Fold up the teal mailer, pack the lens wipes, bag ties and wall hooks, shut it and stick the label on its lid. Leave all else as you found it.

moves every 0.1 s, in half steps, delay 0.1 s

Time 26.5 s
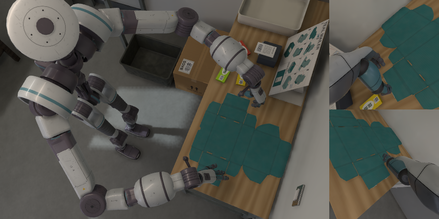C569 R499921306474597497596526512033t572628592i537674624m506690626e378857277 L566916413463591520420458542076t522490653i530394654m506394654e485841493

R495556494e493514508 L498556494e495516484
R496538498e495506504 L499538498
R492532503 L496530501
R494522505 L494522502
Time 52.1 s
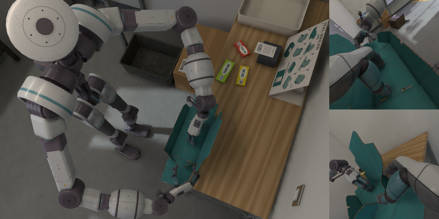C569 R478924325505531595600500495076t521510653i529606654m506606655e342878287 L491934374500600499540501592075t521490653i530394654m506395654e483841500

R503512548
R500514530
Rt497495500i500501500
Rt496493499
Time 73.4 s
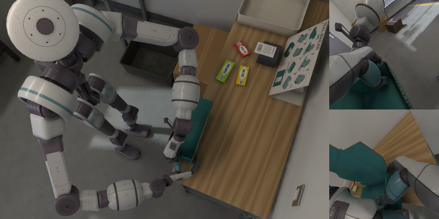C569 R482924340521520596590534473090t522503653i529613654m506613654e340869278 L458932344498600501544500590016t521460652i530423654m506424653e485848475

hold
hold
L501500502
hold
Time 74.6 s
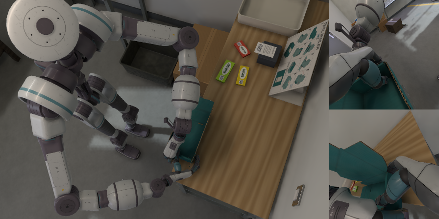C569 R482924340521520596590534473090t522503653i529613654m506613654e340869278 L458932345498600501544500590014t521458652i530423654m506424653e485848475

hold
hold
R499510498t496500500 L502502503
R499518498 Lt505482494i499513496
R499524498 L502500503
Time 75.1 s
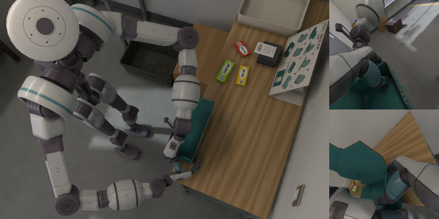C569 R482925340521520596590534473092t525500654i529613654m506613654e340869278 L458932345498600501544500590014t520458652i530423654m506424653e485848475

R499524498
R498526501t488504499
R498526501t486506499
R498524501t485508500
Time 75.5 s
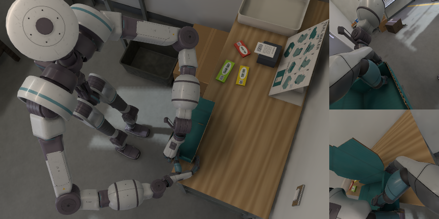C569 R482927339520520596590536474096t534496652i529613654m506613654e341870279 L458932345498600501545500590014t520458652i530423654m506424653e485848475

Rt479510500
Rt477510500
Rt476512500
R498516501t474513500
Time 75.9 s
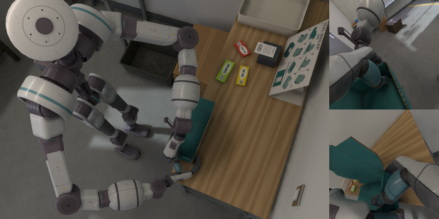C569 R482928339520520596589537474095t535497652i529613654m507613654e341870279 L458932345498600500544500590014t520458652i530423654m506424653e485848475

R498506501t473514500m499501500
R498498501t472514500
R498500501t475514499m499500500 Lt506482494m500507497
Rt475513498
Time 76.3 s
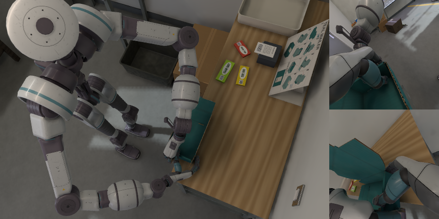C569 R482926339520521596589537473092t527501653i529613654m506615654e341868277 L458932345498600500545501590014t520458652i530423654m506424653e485848475

R500518500t476513498
R500528500
R499536498t476512498m500498500
R497540500t474514498m500499500
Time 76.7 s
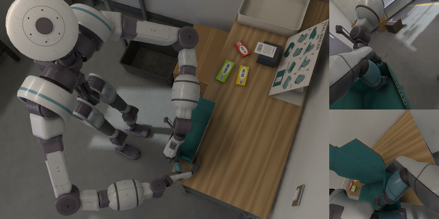C569 R482926339521520596589537473094t529499653i529613654m505614654e341869278 L458932345498600500545500590014t520458652i530423654m505424653e485848475

R497538500t471516498m501499500
Rt470518498
Rt469520498
Rt468521498m499501500
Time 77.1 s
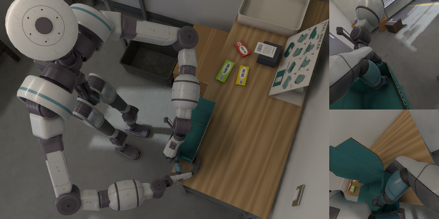C569 R482928339521521596588539473095t532497653i529613654m507613654e342869278 L458932345498600500544500590014t520458652i530423654m505424653e485848475

Rt467522498 L503502498
Rt466523498m498501500
Rt466524498 Lt507482494
Rt466524498
Rt467525498m497501500 Lt506485495i499511496m501506497
R500520503 L503502500t502494498i500505498m500503499
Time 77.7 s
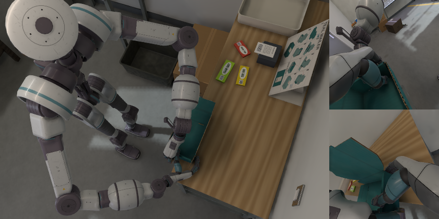C569 R482927339520521596588539473095t532498653i529613654m507613654e342869278 L458932345498600501544500590014t521458652i530423654m505424653e485848475

R498506504t467526497 L504500502t499500500i500499500m500499500
R501496504t467526497 Lt500501500
R501488504t469524496m500498500 L503498500
R501494502t474520496m501497500 L503482500t501501500i500500499m500500499
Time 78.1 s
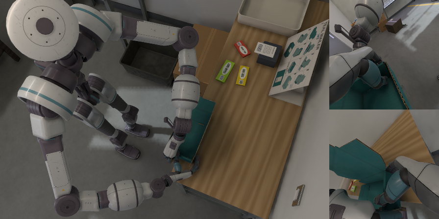C569 R482924340520521596589538473088t520506654i529613654m504617654e341867276 L458932345498600501544500590018t520459652i530421654m505422654e485848476

Rt480516496m501495500 L503464500t500501500i500500499
R502512499 L502454499m500500499
Rt484512497m501494501 L500456500t500501500
Rt485510497m502493500 L502454499i500502500m500502499
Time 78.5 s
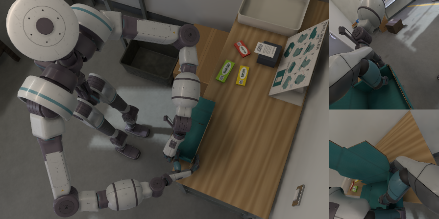C569 R482922340521521596589536473084t513510653i529613654m504617654e340867276 L459924345498600501544500590020t520460652i530419654m505420653e487844477

Rt487509497m502493500 L502454499e510472503
Rt488508498m502492500 L500456500i500503500e511472502
Rt489508498m501493500 L499458498t500501500i500501500m500500501
Rt491507499 L499476498t501503501i500499501m500498501
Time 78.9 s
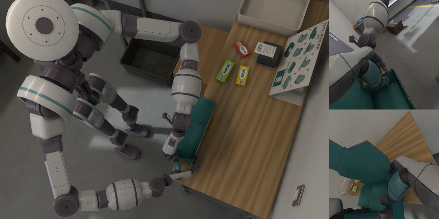C569 R482922340521521596589535473085t512508653i529613654m506614655e340867277 L459913345499600500544500590019t520461652i530421654m505422653e489838478

Rt492507499m500494500 L502490499t501504501
Rt493506499 L502502499i500498501m501498501
Rt495505500m499494500 Lt500502501i500499500
Rt496505500
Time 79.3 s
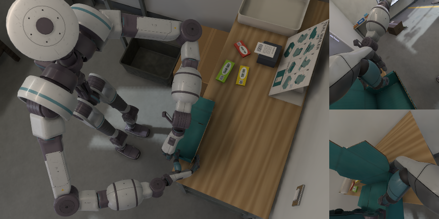C569 R482923340521521596590535473087t515506653i529613654m507613655e340868277 L459910345498600501544500590024t521464653i530419655m506419654e489838478

Rt497504500
Rt497504500
Rt497504500 L499504498
Rt498504500
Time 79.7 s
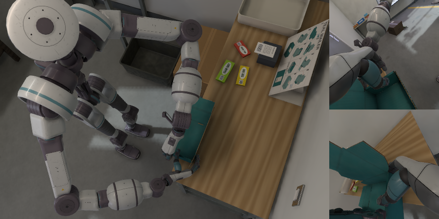C569 R482923340521520596590534473087t517505653i529613654m506613655e340869278 L459910345498600501544500590025t521465653i530419655m506419655e489838477

Rt498503500m499495499
Rt498503500
Rt499503500m499496499
L495504516499498498500t500499500i500501500m500501500
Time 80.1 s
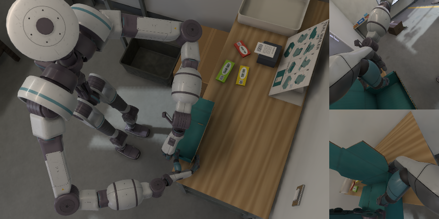C569 R482923340521520596590534473088t519504653i529613654m506612654e339869278 L459910345498600501544500590025t521465653i530419655m506419655e489838477

Rt499503500 L480506554499496496500
Rt499503500m499497500 L468508588497494492500
Rm499498500 L463508602494494492500
L463514592495496494500
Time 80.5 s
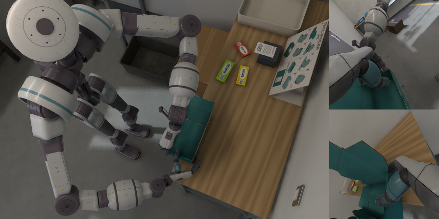C569 R482924340521520596590533473088t520503653i529613654m506611654e339869278 L454911358503600499541500591024t521464653i530420655m506420654e486838495

Rt499503500m499499500 L472526563499496496500
L479540528500498497500
R499504498500498500500t499502500 L488552497e491522494
R500500500500496500500t499501501m500499501 L500550480e498520477
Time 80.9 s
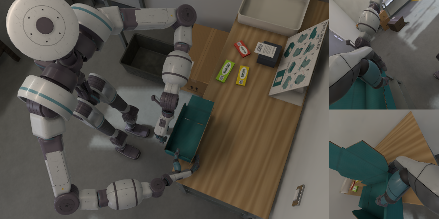C569 R482924340521520596591533473088t521504653i529613654m505612654e339869278 L449918369507600497539500592024t521464653i530420655m506420654e482842502

R500494500500492500500t499501501m500499501 L517532480e502508476
R500492500503490500500m501500500 L524512485
R501490502t499500500m501499500 L517500493
R498502504500498500500t501498500 L504500499m499500500
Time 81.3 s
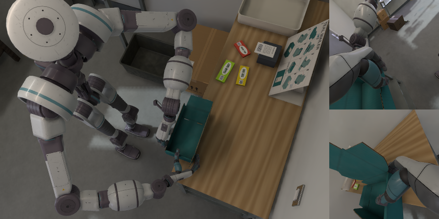C569 R482922340516520597592533478089t520505654i529613654m505615655e341869278 L452923365506600497539500592024t521464653i530420655m506420654e483842499

R497518502t501498499 L500498500
R497526502m500495500 L496486495
R498520501 L492464489
R498514501t497500500m500495500 L492446479
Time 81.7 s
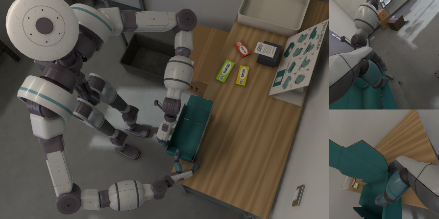C569 R482924340515520597592533479091t525502653i529613654m506615655e341871280 L452921365506600497539500592024t521464653i530420655m506420654e483841498

L498448467
R497510502t494502500 L510464450
Rt493503500 L526484431
Rt492504500 L533500424
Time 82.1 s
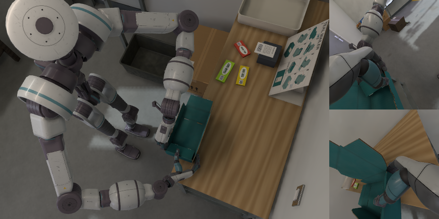C569 R482925340515520597592534479093t526500653i529613654m507613655e342871280 L453911356506600497539500592024t521464653i530420655m505420654e487839488

Rt490504500m499497499 L529514434e509504438
R497508502t490505500 L520526456e502508456
R497508502t489505500 L509540478e495518476
Rt488506500m498497500 L501540492
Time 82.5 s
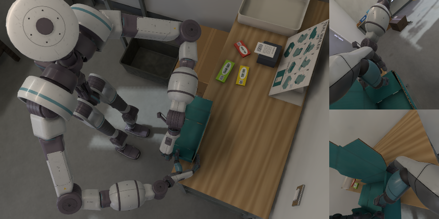C569 R482925340515520597592534479093t526500653i529613654m506613654e342871280 L458915344506600498539500592024t521464653i530420655m505420654e487841478

Rt487507499 L500524500
L502506499
Rt487507499
Rm500496500
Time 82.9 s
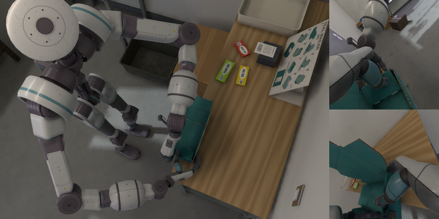C569 R482925340515520597591534479091t524501653i529613654m505614654e342870279 L458919343506600497539500592024t521464653i530420655m505420654e487843477

Rt486507500 L500500500
hold
L502498499
Rt486508499 L502496499
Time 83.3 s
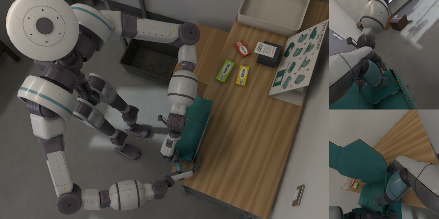C569 R482925340515520597591535479092t523501653i529613654m505614654e342870279 L458919343506600497539500592024t521464653i530420655m505420654e487843478

hold
Rt485509499
hold
L502502499
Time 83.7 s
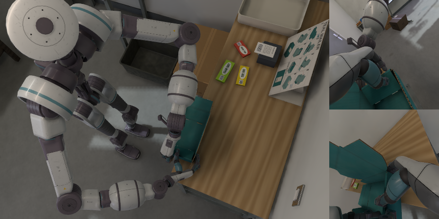C569 R482925340515520597591535478091t523502653i529613654m505614654e342870279 L458919343506600497539500592024t521464653i530420655m505420654e487843478

R497510500m500495501 L502514499500498500500
R497508500499498496500t485509499 L500530500
R497506500499496496500 L499538498500498500500
R497504500m501495500 L500538497500496500500
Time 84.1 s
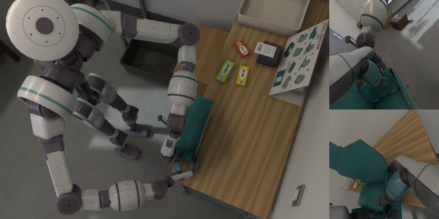C569 R482924340514521597591535479091t520502653i529613654m505614655e342869279 L458923343506600497538500592024t521464653i530420655m505420654e485846477

R499504498502496496500 L499540498
R499502498502496496500m501494499 L499538498500498500500
Rt491508499 L500526497
Rt493508500 L500512497t501499500
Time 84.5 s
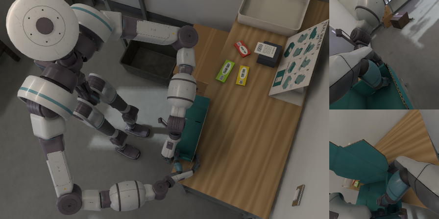C569 R481923340512520597592535481090t516503653i529613654m506613655e343870279 L457931343506600498536500593024t521465653i530420655m505420654e483850477

Rt494508500
Rt495507500m499495499
Rt496506500 L500502500t500499499
Rt497506500
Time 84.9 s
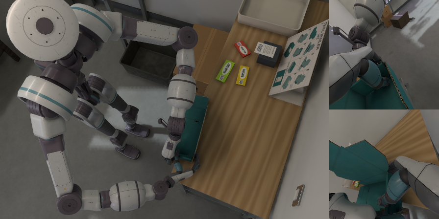C569 R482923340512520597592535481088t516504653i529613654m506613654e343870279 L458931343506600498536500593024t521465654i530420655m505420654e483850477

Rt498506500
Rt498505500m500496500 L499504498
Lt500498500
Rt498504500
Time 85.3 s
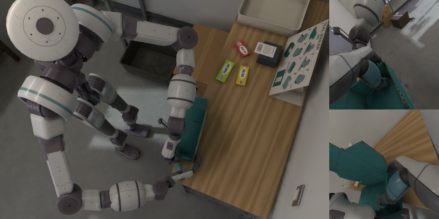C569 R481924340512520597592534481088t519505653i529613654m505613654e342870279 L457932343506600498536500593024t521465653i530420655m505420654e483850477

Rt498504501
Rt498503501
Lt501500500m500501500
Rt498503500m501496500 L502502499500500503500t500501500m500505500
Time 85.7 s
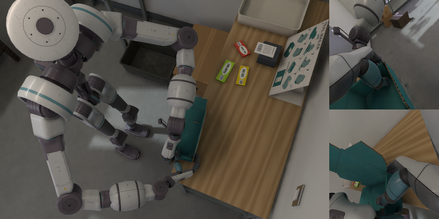C569 R481924340512520597592534481089t520503654i529613654m505613654e342870279 L457932343506600498536500593024t521464653i530420655m505420654e483850477

L502502499502500506500
Rt499504500 L502502499503500508500m500505500
Rt499503500m500497500 L502502499503500508500t500496499i500502499m501501499
L503504500503500508500t501486497i500508498m501503498
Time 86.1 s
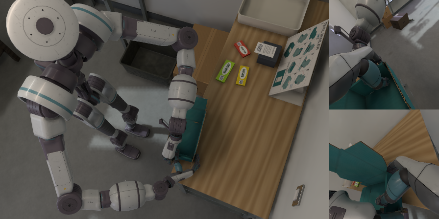C569 R481924340512520597592534481089t521504654i529613654m506613654e342870279 L457932343502600499536500593023t521466653i530420655m505424655e484849476

L503504500503498508500t502477494i499514496m501506497
Lt502477493i499515496m500507497
Lm500508497
Rt498502500 Li500515495m500509497
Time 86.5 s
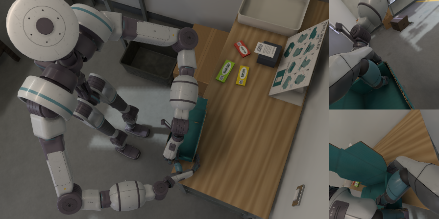C569 R481924340512520597592534481089t522503654i529613654m506613654e342870279 L458932343498600500536500593015t521459652i529423654m506424654e484849475

Lt503481494
Rm500498500
R499506498
R499514498 L501502504e504492499
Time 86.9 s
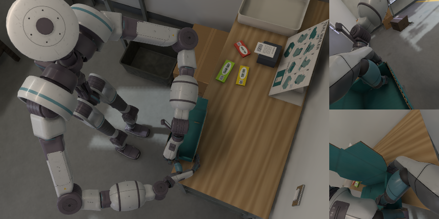C569 R482924340512520597592534481089t522503654i529613654m506613654e342870279 L458932343498600500536500593012t521458652i530425654m506426654e484849475

R499522498t496502499 Le504492502
R499524498 L501502504
R498526497t491504499e503508508
R496528498t487506500m499499500
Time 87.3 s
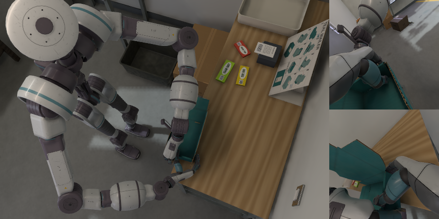C569 R482926340512519597592535481092t530500653i529613654m506612654e343871280 L458932343498600500536500593012t521458652i530425654m506426654e484848475

R497526500
R497524500t480508500
Rt477510500
R497518500498498494500t475511500m499500500
